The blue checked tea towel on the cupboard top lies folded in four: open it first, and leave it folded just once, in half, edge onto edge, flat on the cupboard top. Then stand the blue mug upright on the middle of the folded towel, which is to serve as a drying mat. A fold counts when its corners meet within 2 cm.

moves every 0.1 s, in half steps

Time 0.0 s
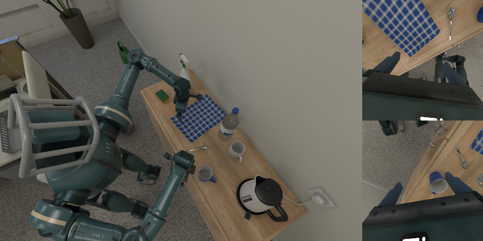C561 R499715297500600500528500596110e461669233 L497708378500600500473500404110e441657428

hold
R500502494500514497500 L503518494497498497500
R503504486500534492500 L508548489493494490500
R504504479500546489500 L513566484489492486500
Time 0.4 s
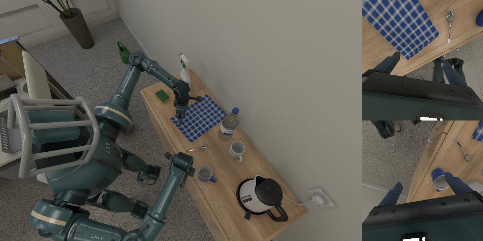C561 R500716295504600500544499590110e460669231 L498715376505600496476498403110e441662429

R503504477501548487500 L514568480489492486500e493568516
R503506480501546487500 L513564482489492486500e490516504
R503506480500544489500 L511560483489492486500e483480503
R501504482501544490500 L511560486490492487500e492478500
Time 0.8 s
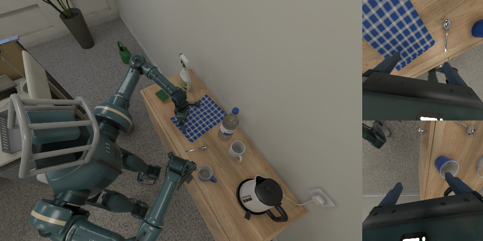C561 R500717290513599497572493569110e459668226 L501729372516598488481491402110e439669431

R501504479504552487500 L516568479489490486500e503502500
R504508473508568480500 L521580465484486482460
R504508476511568480500 L520570458492484486460
R504506482510556484500 L514542458504480499460e537636483
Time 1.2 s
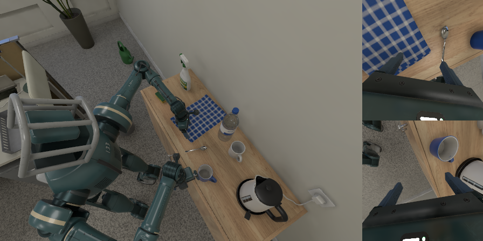C561 R501718285524597495593478528110e457668220 L505744364526595484491485401091e442677431

R504506484508550486500 L514524458513476507500e552646462
R503506486510550484500 L518516453517476508460e569620442
R504506484516560482500 L523514441517476508460
R504506484521572476500 L527510431516478507467
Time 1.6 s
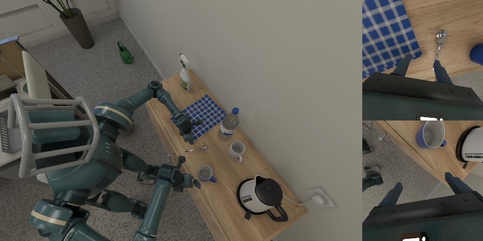C561 R502720282534594491592465484110e456669217 L510747353522597499510497401055e456705418

R507508487524576473500 L528506432510488504500
R506508492527576473500 L527504445
R504506496531572472500 L514504472
R504506499534570472500 L504502493500500500500
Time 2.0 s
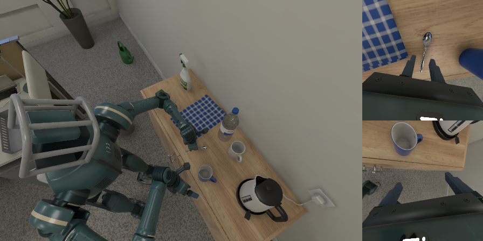C561 R503721280548587488559458431110e455672215 L514748343521598503514500401035e466714405

R507506501537570472500
R507508504538570470500
R506506508541568470500 L500500500
R507506510542564469500
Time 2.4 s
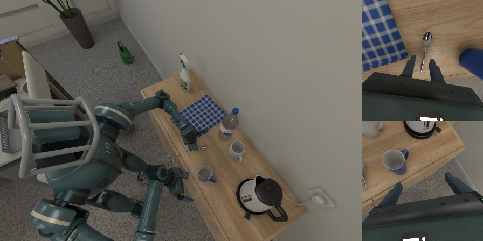C561 R505723281560579484506476403110e456679216 L514748343521598503514500401035e467714404

R507506510544562467500
R506504508540554472500e504526516
R503502506524530484500e503508511
R499502501507510496500
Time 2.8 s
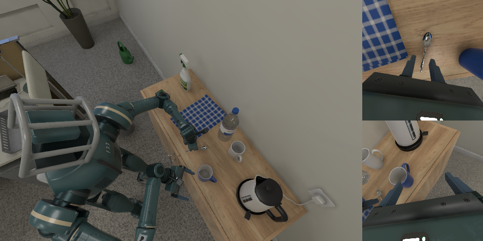C561 R506723282567572481473500404110e457685219 L514748343521598503514500401035e467714404

hold
R500500500
L500504500500500500496
L500518497500498500500
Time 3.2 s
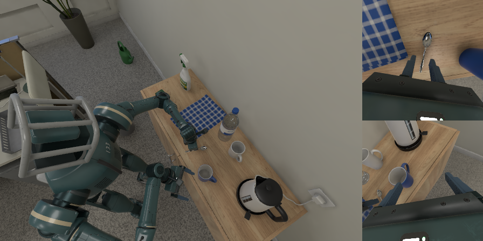C561 R505724282567572481473500404110e457685219 L514749343521598503514500401031e466714405

L500532494500496500493
L501538493500494500500
L501532493
L501516496
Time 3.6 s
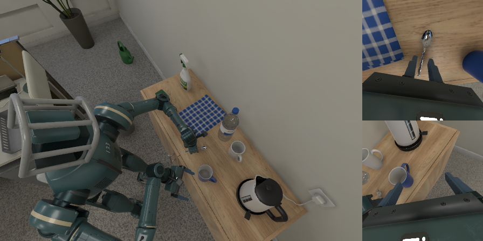C561 R505724282567572481473500404110e457685219 L514756342521598504517500401028e465717403

L500504500
L500500500
hold
L500502500
L500506500
L500510500
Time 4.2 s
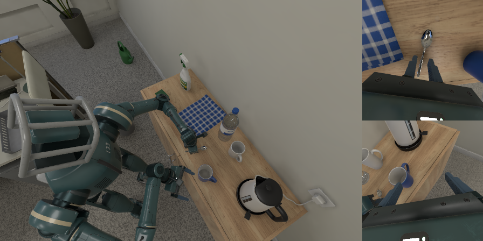C561 R505724282567572481473500404110e457685219 L514757342521598504517500401028e465717403

L500510500
L500510500
L500512500
L500512500
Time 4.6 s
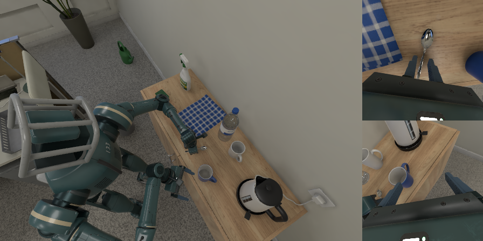C561 R505724282567572481473500404110e457685219 L514759342521598504517500401028e465718403

L500512500
L500510500
L500510500
L500512500
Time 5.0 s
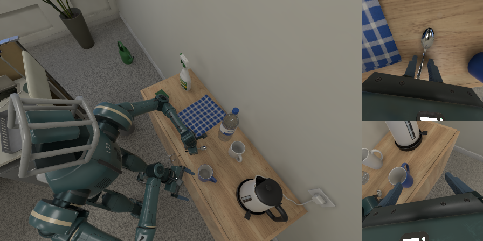C561 R505724282567572481473500404110e457685219 L514762342521598504517500401028e464719403

L500512500
L500500500
hold
hold
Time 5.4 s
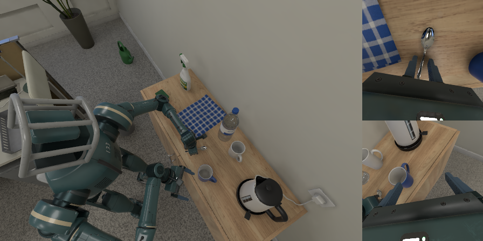C561 R505724282567572481473500404110e457685219 L514762342521598504517500401028e464719403

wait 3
L500500500500500500472
hold
L501498501
hold
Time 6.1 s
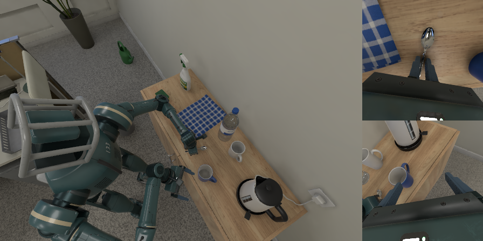C561 R505724282567572481473500404110e457685219 L514762342521598504517500401010e464719403

hold
hold
hold
hold
L492476511
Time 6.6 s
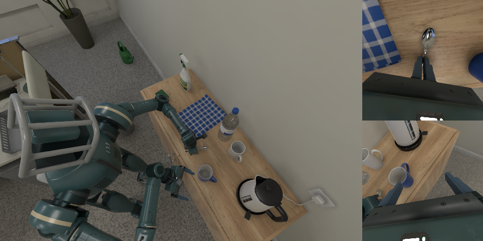C561 R506724282567572481473500404110e457685219 L514761342521598504517500401006e464719403

L484454524
L480448534
L477454542
L469468568499498501500
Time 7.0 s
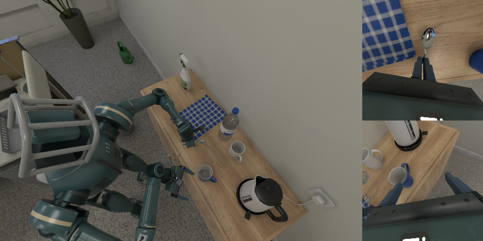C561 R506724282567572481473500404110e457685219 L510751351521598503517500401006e461713410

L460482591
L456490598
R500500500 L458496596
R501502504 L460498593
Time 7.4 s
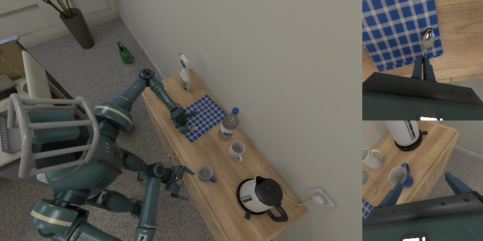C561 R505724282567572481473500404110e457685219 L501749370521598503518500402006e446690428

R501502510 L463496591501500499500e441324525
R503504514 L463494591e445344501
R507506521 L458494602e438360486
R510510535e511494534 L451494615e435376475
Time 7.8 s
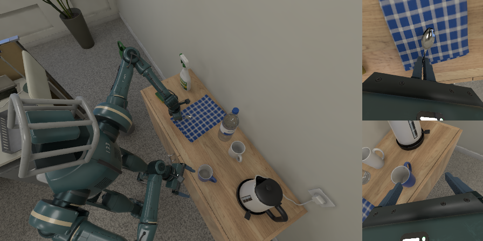C561 R507725287566572481473500404110e458686222 L491749393520598504517500401006e433655430

R511514548e516482547 L446494622e435402472
R516514555e516484558 L448494623
R517516559 L446496622
R517518562 L446498622
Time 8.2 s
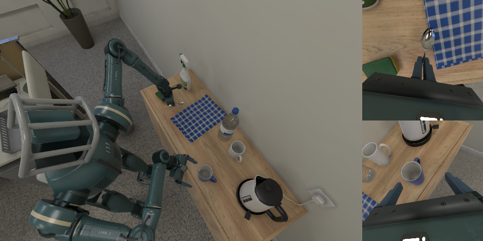C561 R510728299566572481473500404110e461684234 L479748420521598503518499402006e419638425

R516520552 L445496620
R514522542 L445498620
R514526528 L443498619501500501500
R513528516 L443498616
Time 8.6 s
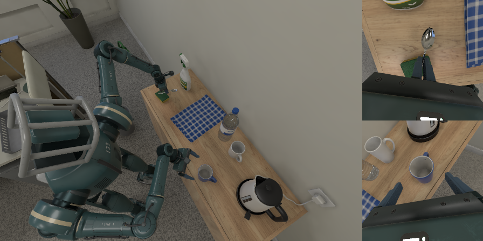C561 R514734307566572481473500404110e462687245 L468747447521598503518500402006e406642426

R508520506 L445502615
L448506609
L456526589
L466548565
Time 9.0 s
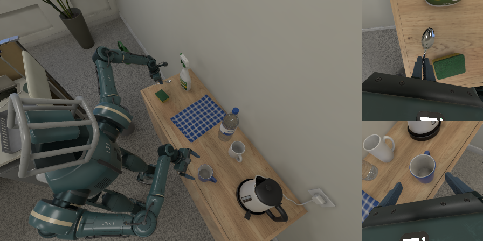C561 R514735308567572481473500404110e462688246 L458751469521598503518499402006e398652429

L477556542
L487548527
L493536513
L497524503
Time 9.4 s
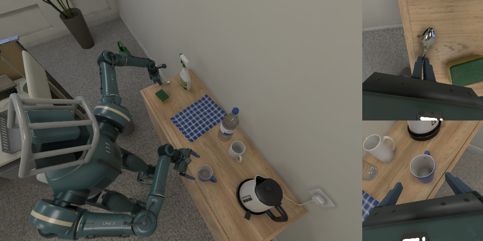C561 R514735308567572481473500404110e462688246 L455761474521598504518500402006e400660432

L500512500
hold
hold
R517518492 L500500500500500500510
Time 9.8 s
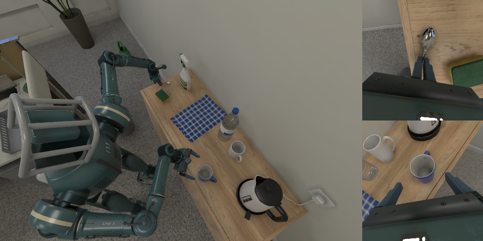C561 R515736308567572481473500404110e462688246 L455762474521598504518500402006e400661432

R534534483 L500500500500500500509
R538540479 L500498500
R537536480 L500496500500500500508
R533532484 L500492500
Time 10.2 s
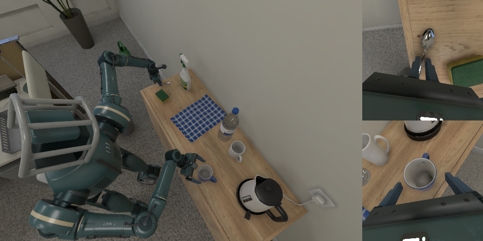C561 R523744303566572481473500404110e461691245 L455761474521598504518500402020e400661432

R527530487 L500486500
R523526492 L500478500
R520520494500500500462 L500472500
R511512497 L500466500
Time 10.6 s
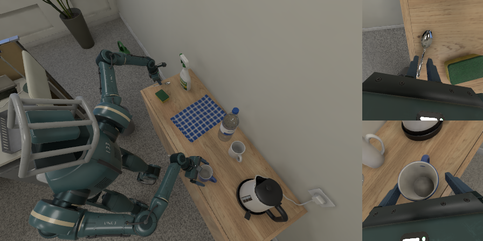C561 R528750301566572481473500404106e461694245 L455756474521598504518500402022e399659431

R504504499 L500460500
L500456500
R500500500 L500458500
L500476500
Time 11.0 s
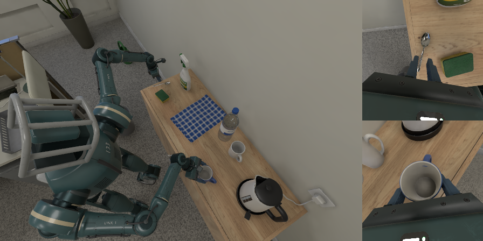C561 R528750301566572481473500404078e461694246 L455747474521598504518500402022e396654429

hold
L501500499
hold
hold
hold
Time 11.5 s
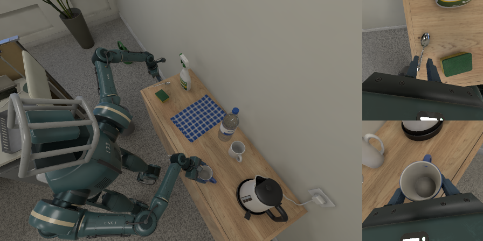C561 R528750301566572481473500404078e461694246 L455747474521598504518500402022e396654429

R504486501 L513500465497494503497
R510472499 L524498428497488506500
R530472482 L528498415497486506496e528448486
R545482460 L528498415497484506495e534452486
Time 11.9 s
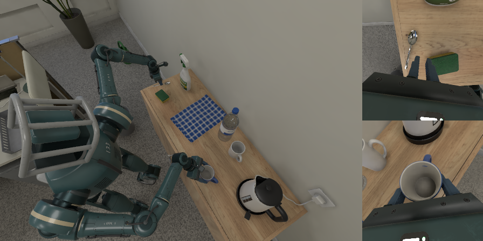C561 R531746300566572481473500404078e461692245 L459747461517598504525499403017e400647427

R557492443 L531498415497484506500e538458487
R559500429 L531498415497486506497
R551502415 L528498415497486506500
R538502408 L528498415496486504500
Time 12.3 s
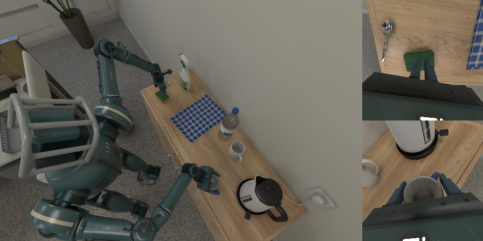C561 R543745285566572481473500404084e461691238 L465746442512599504536499407011e409638424

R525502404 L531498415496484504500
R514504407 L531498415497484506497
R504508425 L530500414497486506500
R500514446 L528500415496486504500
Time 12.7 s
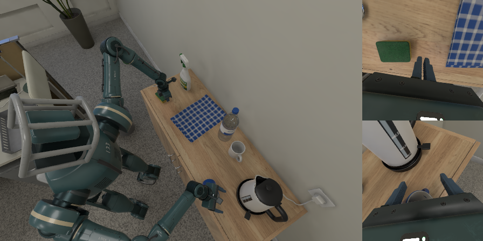C561 R547745265566572481473500404087e458691224 L471746423507600503546500411006e419633421

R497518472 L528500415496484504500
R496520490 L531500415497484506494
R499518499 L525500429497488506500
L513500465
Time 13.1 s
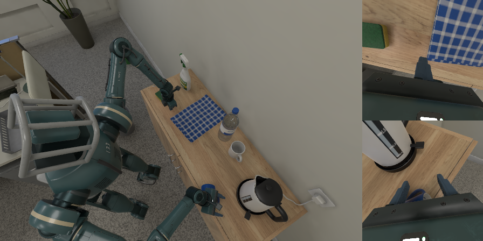C561 R546749261566572481473500404072e457693221 L477746406502600502555500417000e429634420

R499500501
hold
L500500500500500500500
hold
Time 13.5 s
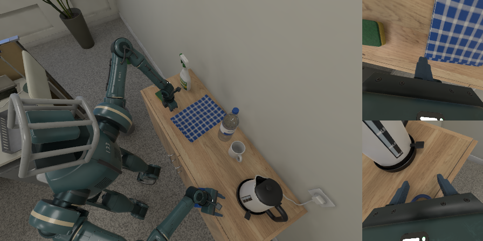C561 R546749261566572481473500404072e457693222 L477746404502600501556500417000e429634420

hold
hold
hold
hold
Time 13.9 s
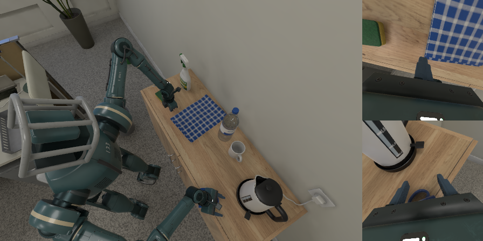C561 R546749262566572481473500404072e457693222 L477746404502600502555500417000e429634420

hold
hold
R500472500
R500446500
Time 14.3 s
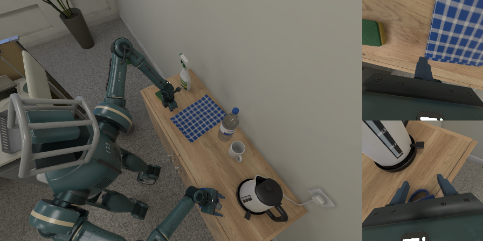C561 R546747262566572481473500404072e457692221 L477746404502600502555500417000e429634420

R497442497507502501500
R494454497514506506506
R490472496531514511500
R484488496547522516509
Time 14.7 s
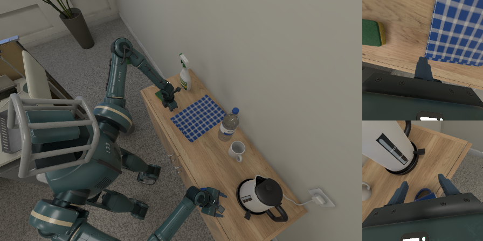C561 R544737261562577487467511406078e456687217 L477746404502600501555500417000e429634420

R480496494554526520500
R479498496552526521505
R479500496551528523500
R479500496551528525504
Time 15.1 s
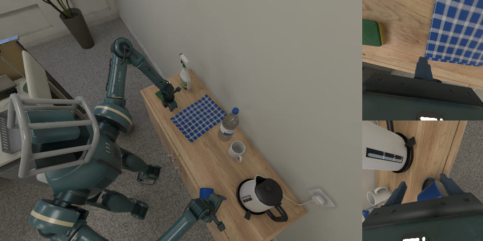C561 R540736260551586506449536422087e452691211 L477746404502600501555500417000e429634420

R480502494548528528500
R479502496547528530505
R479506496545528534500
R479506496544528535505
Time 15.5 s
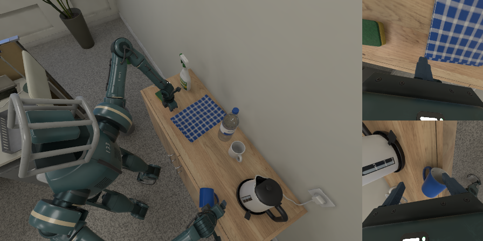C561 R535736259533588533422545457096e450695209 L477746404502600501555500417000e429634420

R477508497542528537500
R479508496540528540504
R479512496538526541500
R479512496537526542505
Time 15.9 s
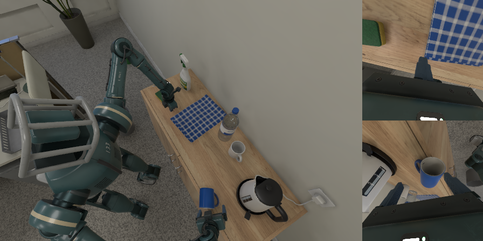C561 R530738258517582555405528488105e449699209 L477746404502600501555500417000e429634420

R477512494535524547500
R479510496533522544500
R489506497520514525500
R497502500
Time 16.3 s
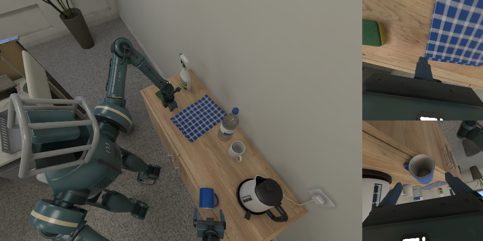C561 R526740257505570571400500507110e449702211 L477746404502600502555500417000e429634420

hold
hold
R501516516
R500532531
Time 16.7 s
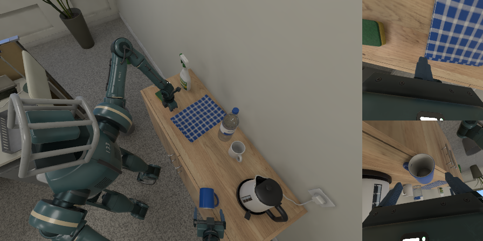C561 R526741259505570571400500507110e449703212 L477746404502600502555500417000e429634420

R501538538
R501536535
R501532533
R501530530
